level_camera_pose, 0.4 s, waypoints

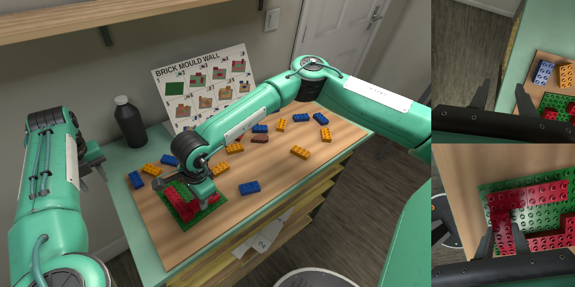R -67 549 328, 0 100 -1, -62 1 79, 30. L -361 490 358, 0 100 0, 79 1 62, 44. Camera 600, -3 70 72, 100 4 0
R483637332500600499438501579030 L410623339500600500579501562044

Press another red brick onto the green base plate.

R484640332500600499439501579020 L410623340500600500579500561044
